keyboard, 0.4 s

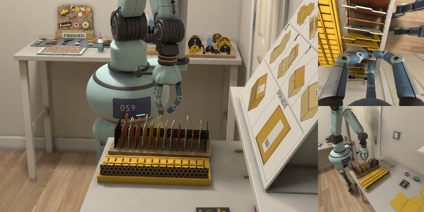R 20 556 1559, -5 100 0, 47 2 88, 19, tips 0 -18 147, 15 8 146, -15 9 146. Base. Camera 689, 0 33 94, 100 -1 0

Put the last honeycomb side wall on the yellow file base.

> d4 f3 w32 i1 q18 x1
